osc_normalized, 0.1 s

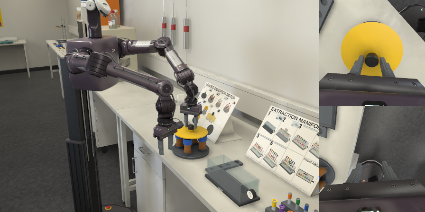R 556 -306 170, 0 0 -100, -37 -93 0, 53. L 582 38 153, 0 0 -100, -98 19 0, 42. Base. Camera 981 -1512 810, -33 89 -32, 94 34 -2

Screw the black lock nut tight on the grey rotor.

[0.000, 0.000, 0.000, 0.000, 0.000, 0.000, 0.04, 0.000, 0.000, 0.000, 0.000, 0.000, 0.000, 0.15, 0.000, 0.000, 0.000]
